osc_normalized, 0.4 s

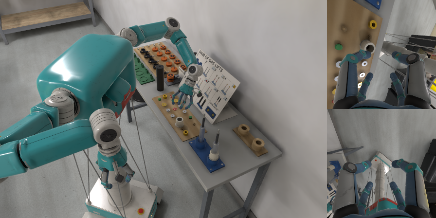R 309 -402 437, 0 0 -100, -100 8 0, 62, tips 0 -38 123, 38 0 123, 0 38 123, -38 0 123. L 326 294 139, -24 -49 -84, 36 -84 39, 63, tips 0 39 123, 39 0 123, 0 -38 123, -39 0 123. Base. Camera 592 -782 1120, -24 70 -67, 95 31 -1

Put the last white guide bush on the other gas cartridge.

[-0.002, 0.002, 0.000, 0.000, 0.000, 0.000, 0.01, 0.000, 0.000, 0.000, 0.000, 0.000, 0.000, 0.000, 0.000, 0.000, 0.000, 0.000, 0.000, 0.018, -0.098, -0.278, -0.090, 0.061, 0.061, -0.01, 0.000, 0.000, 0.000, 0.000, 0.000, 0.000, 0.000, 0.000, 0.000, 0.000, 0.000, 0.000, 0.000, 0.000, 0.001]
